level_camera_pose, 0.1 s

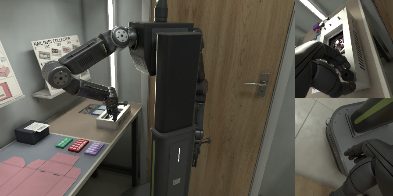R 343 889 1196, 29 82 49, -43 57 -70, 81, tips 13 -10 103, 18 89 104, 3 90 105, -11 90 102, -24 88 86. L -175 563 1120, 0 100 0, 9 0 -100, 24, tips 13 -21 104, 20 -58 106, 6 -58 105, -8 -34 55, -18 -33 50. Base. Camera 1400, 1 36 93, 100 -2 0
R586722549529582549457557430081t500500500i500500500m500500500r500500500l500500500 L456641530500600500509500400024t500500500i500500500m500500500r500500500l500500500 B500500500

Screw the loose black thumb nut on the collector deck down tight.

L456641530500600500507500400014t500497500i500506499m500504500l499500499
